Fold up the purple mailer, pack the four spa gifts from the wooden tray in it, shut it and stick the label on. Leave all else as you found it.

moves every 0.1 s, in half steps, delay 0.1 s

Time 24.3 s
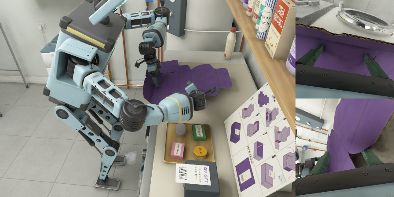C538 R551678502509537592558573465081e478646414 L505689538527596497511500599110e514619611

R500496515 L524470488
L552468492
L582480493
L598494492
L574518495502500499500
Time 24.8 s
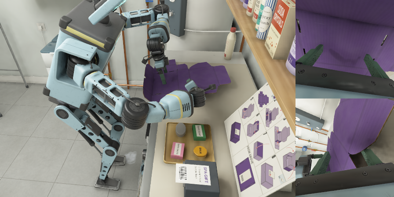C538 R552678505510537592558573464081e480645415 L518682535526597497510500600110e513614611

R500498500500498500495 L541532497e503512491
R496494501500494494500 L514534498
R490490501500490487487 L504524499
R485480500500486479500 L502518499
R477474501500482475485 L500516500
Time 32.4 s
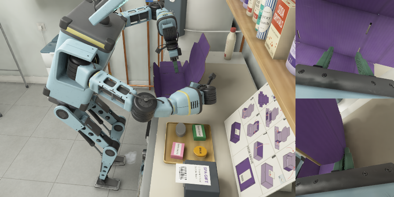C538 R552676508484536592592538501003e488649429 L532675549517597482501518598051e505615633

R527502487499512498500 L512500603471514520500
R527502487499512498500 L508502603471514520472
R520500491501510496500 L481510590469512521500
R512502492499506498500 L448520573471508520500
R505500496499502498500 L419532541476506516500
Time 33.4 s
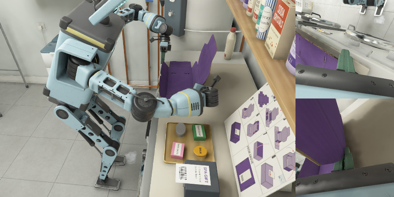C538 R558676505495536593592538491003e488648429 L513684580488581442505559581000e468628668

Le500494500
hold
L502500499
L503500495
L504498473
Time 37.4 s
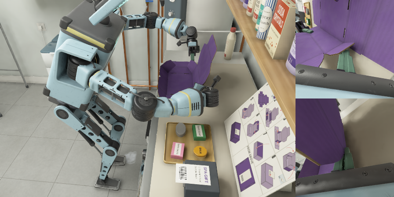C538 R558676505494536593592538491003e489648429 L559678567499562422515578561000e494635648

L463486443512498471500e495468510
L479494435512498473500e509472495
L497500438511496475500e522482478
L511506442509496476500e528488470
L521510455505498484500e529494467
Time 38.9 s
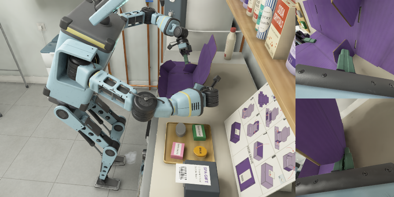C538 R558676505494536593592538491003e489648428 L551675556514568428528567569000e491629652

hold
L492492540501500510500
L485486583502500518500e463486535
L481488603502498520500
L478494602502500518500
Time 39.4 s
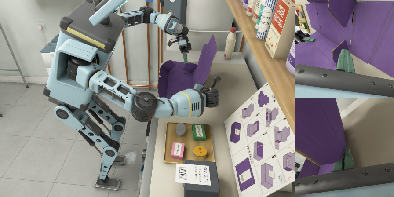C538 R558677504494536593592538491003e489648428 L549673565509569428523569569000e487628656

R500496500502500499500 L479498599502500518500
R499492498506500498500 L480500601502500518500
R499488498508502498500 L484510600502500520500
R499488496506502498500 L486524593502500520500
R501488497506500498500 L493538563502500512500e491502505
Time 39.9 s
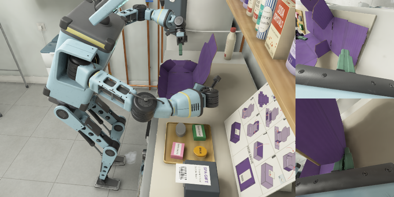C538 R558675504495534594592538492003e488648428 L543673593498570429511571570000e476628664

R501488497508500498500 L497548530
R501492497506500498500 L499544498
L498534473501500502500
L495518453
R500502500 L495506445
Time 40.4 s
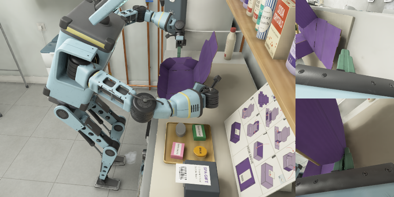C538 R558673504495530595592538493003e488648427 L542684599494570429507571570000e475630664

R501508502497500499500 L495492453
R501514504494500500500 L495478464
R501516508494500500500 L495460470
R499514511495500497500 L497444470
R496510508498502492500 L497438463e511478494
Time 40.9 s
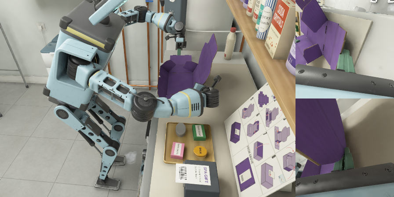C538 R558675504494535593592538491003e488647428 L541680588493571430506571570000e478629662

R494504506498502486500 L497442457500498500510e511478494
R492498502499500484500 L494460462498482513500e504482499
R492498502499500484500 L492480469496466527519
R495498504499500484500 L494490475494458533500
R494498502499500484500 L493492477494456533513
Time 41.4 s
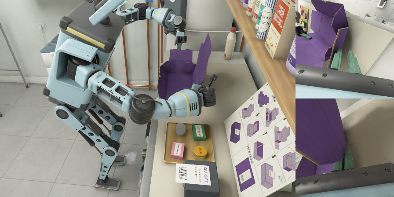C538 R557676505499537593596528490003e486648425 L539668579495569428490571569020e479625662

R492498502499500484500 L488494481496462527500
R492498502497500484500 L482498483498468520513
R496500501499500490500 L476500483499470515500
L476502483500470513515
R500502500 L473504481502472512500
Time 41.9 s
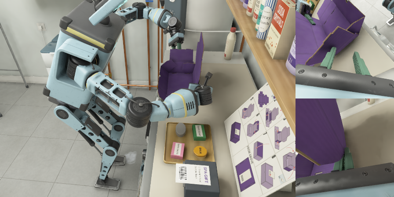C538 R555675505503538592598515490003e484649421 L535667573505567425452567557046e475624664

L469504483504474511515
L465506484504476511500
L467506483506478511511
R502500499 L469506483504478507500
L471506482503478503510
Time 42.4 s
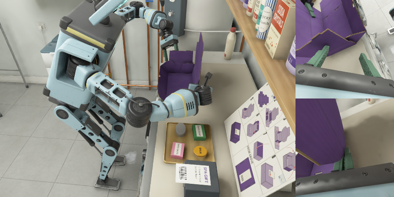C538 R555675505503538592598515491003e484649421 L527668569515570430433559545086e471623667

L469506481503480501500
L470504478503478503510e504488499
L476506470504472505500e518492492
L482504464504468507494e536506480
R500502500499502496500 L488504464506468504500
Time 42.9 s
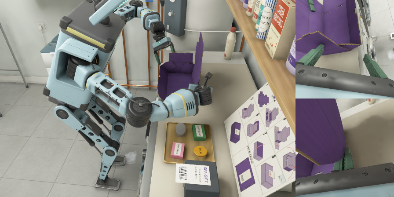C538 R555675505503538592598516491003e484649422 L519670563528573437423556530106e472621666

R498502501500502494500 L501504470509470501494
R498500501499502492500 L512500479509480501500
R499500503499502492500 L523498486509492503494
R497500505499500490500 L531498492509500503500
R496500506499500490500 L534500493508502506500
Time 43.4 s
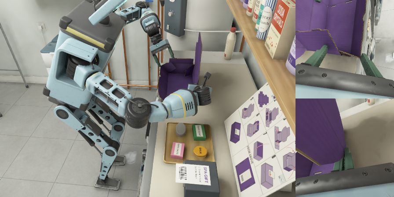C538 R555676504505538592599512490003e483649420 L520670556538578449416552517088e483622659

L526500496506502504500
hold
R497500505
L504502501
hold
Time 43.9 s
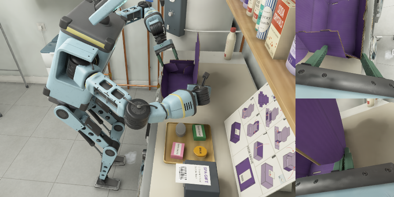C538 R555675504507539592599508489003e482649419 L524669555535580452415549519088e486620656

L506502500503500501495
R497500505499500496500 L516500499504502501500
R496500506499500492500 L528502495507504502495
R493500504499498490500 L535500493507504502500
R491500505498498488500 L535502493509506503500
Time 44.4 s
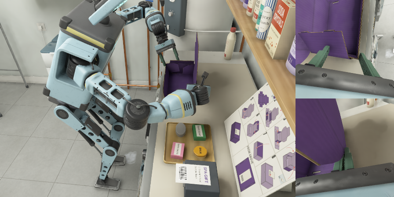C538 R554675505508539592599505489003e481649419 L527669555535582454415548522079e488620655

R491500505498498486500 L525508492516520510500e529482472
R491500505498498488500 L513514489523532518500
R494500506499496492500 L506518494526530521500
L504520499524522517500
R496500508499496496500 L503516501516514510500
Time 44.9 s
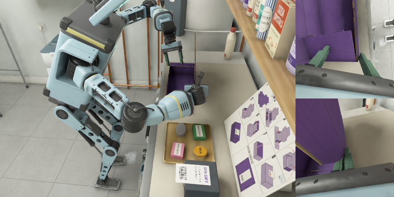C538 R553675504513539591599496488003e479650416 L531671553517591463416534544079e496616646

hold
L503508503502502499500
hold
hold
L493510511511524494510
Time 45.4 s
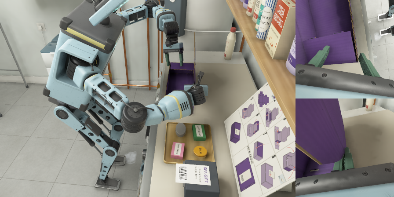C538 R553675504513539591599495488003e479650416 L531672553512594468418527550079e499615642

L478512517522546489521
L470512518525554488500
L471508516525554488500e505484490
L491506511518550486497e501488497
L511506509507548483495e494500508
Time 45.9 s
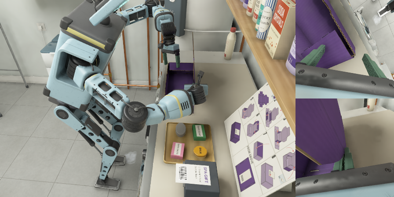C538 R553675505512539592599495490003e479650416 L526674556512597480444524580100e500613641

L521508508500546481500e488508516
L523506505500544481487
L523504499497538484500
L522506495494532489487
L525504492494530489500
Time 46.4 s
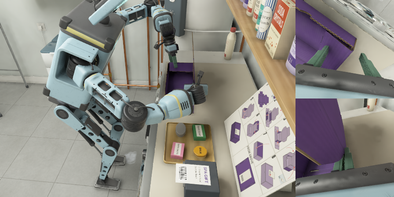C538 R553675505512539592599495489003e479650416 L530675557521595475486529595082e497614644

L523506493494528489488
L518506492496518493500
L513506494497510497488
L512506492497506499500
L511508496499506498484
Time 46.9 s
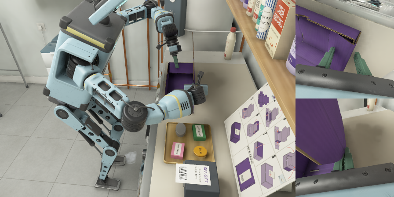C538 R553675505512539592599495489003e479650416 L535675555521591465509534594046e497617646

L513514500516502497500
L515520500532500494505e535478451
L511526496539500492504
L507530496538500494500
L503526501528498495500
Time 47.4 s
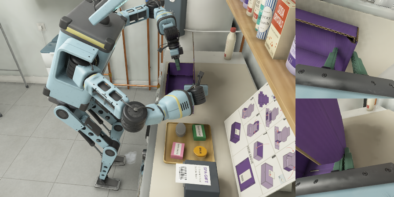C538 R553675505512539591599496489003e479650416 L538679555524595482513515598036e502614637

L502520506518498496480
L500512513508498499500
L500506515503500501490
L500506515504500501490
L501504510504500501490
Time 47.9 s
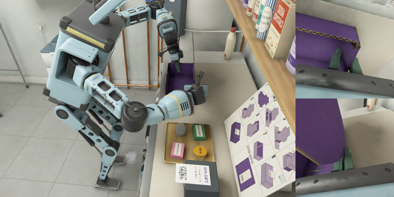C538 R553675505512539591599496489003e479650416 L538683556526596495512502599020e506614632

L501506508504500501492
L499508504504500501493
L499516503504500501494
L498526501502500499495
L500536500502500499500
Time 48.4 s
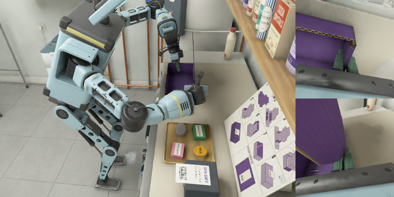C538 R553675505512539591599495489003e479650416 L538682557526597496512501599009e505614632

L498544501
L498550501
L498554501
L498554501
L496550501e507514489
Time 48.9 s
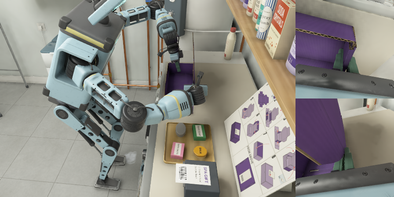C538 R552675505512539591599496489003e479650416 L539683557527596496513501599009e505614632

L496534501
L496520501
L496516501
hold
hold
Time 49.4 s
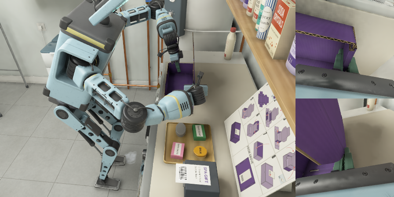C538 R553675505512539591599496489003e479650416 L539684557528596496512501599009e505614632

L501506502502500506510
L505498503501502504507
L519494500499502492500
L530490495498502480500
L534492493498500473500
L536494495497500470500
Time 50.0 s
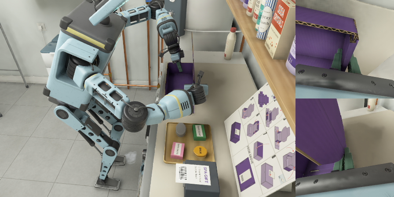C538 R553675505511539592599495490003e479650416 L542683557534594495514500599016e505614632

L532498496495500472500e499504503
L524502496495500477493e499504503
L513506496498500486500
L504514499
L502522499
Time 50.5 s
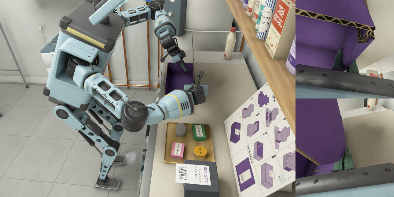C538 R553675505511539592599496490003e479650416 L549682556554584493513500599010e505615633

L500530500
L498536501
L498536501
L498534501
L498530501
